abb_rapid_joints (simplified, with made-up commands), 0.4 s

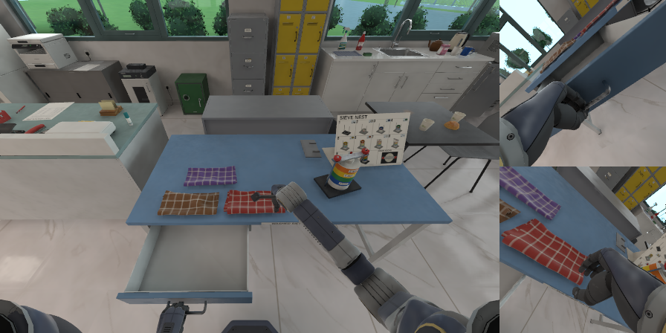R joints 31 33 -66 88 7 -72 40, 546 -105 925, 0 0 -100, 100 0 0, 33, tips 15 23 124, 21 71 125, 4 71 125, -12 72 121, -27 73 110. L joints 62 -34 12 74 83 -59 -131, 218 239 706, 33 0 -95, -95 1 -33, 0, tips 15 -48 121, 21 -55 125, 5 -51 124, -12 -54 122, -28 -61 110. Torso joints 697. Base. Head 0 44. Camera 119 0 1562, 72 0 -70, 0 -100 0
T_ROB_R: MoveAbsJ [30.8,32.7,-66.0,88.2,7.1,-71.7,39.5], v10, fine, tool0;
T_ROB_R: g_MoveTo 33.2;
T_ROB_R: Set_thumb [15.2,22.8,124.4];
T_ROB_R: Set_index [20.8,70.7,125.0];
T_ROB_R: Set_middle [4.0,71.2,125.0];
T_ROB_R: Set_ring [-12.5,71.8,121.5];
T_ROB_R: Set_little [-27.5,73.4,109.5];
T_ROB_L: MoveAbsJ [61.6,-33.5,12.0,73.6,82.8,-59.0,-131.2], v10, fine, tool0;
T_ROB_L: g_MoveTo 0.0;
T_ROB_L: Set_thumb [15.4,-47.7,121.3];
T_ROB_L: Set_index [21.0,-55.2,125.3];
T_ROB_L: Set_middle [4.7,-51.0,123.6];
T_ROB_L: Set_ring [-12.3,-54.0,122.3];
T_ROB_L: Set_little [-27.5,-61.4,109.8];
Set_torso [697.0];
Set_base [0.0,0.0,0.0];
Set_head [0.0,44.1];

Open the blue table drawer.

T_ROB_R: MoveAbsJ [31.1,32.4,-66.2,88.5,6.9,-71.8,39.5], v10, fine, tool0;
T_ROB_R: g_MoveTo 33.0;
T_ROB_R: Set_thumb [15.5,22.7,124.5];
T_ROB_R: Set_index [20.7,70.8,125.0];
T_ROB_R: Set_middle [4.0,70.9,124.9];
T_ROB_R: Set_ring [-12.4,71.4,121.4];
T_ROB_R: Set_little [-27.4,73.5,109.5];
T_ROB_L: MoveAbsJ [60.6,-35.0,16.8,73.9,83.9,-62.4,-132.4], v50, fine, tool0;
T_ROB_L: Set_thumb [19.4,-74.8,105.0];
T_ROB_L: Set_index [19.5,-34.3,115.5];
T_ROB_L: Set_middle [4.9,-44.8,120.2];
T_ROB_L: Set_ring [-11.5,-47.7,119.9];
T_ROB_L: Set_little [-26.9,-58.2,109.2];
